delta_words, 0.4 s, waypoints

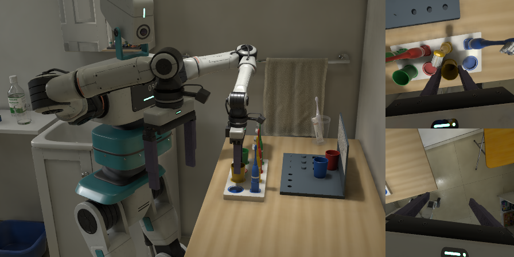R -63 472 977, 0 100 0, -58 0 -82, 128. L 142 741 1561, 0 100 0, -20 0 -98, 53. Base. Camera 816, -1 35 94, 100 4 0

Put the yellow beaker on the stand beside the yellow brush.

L down 7 close 3 B500500500
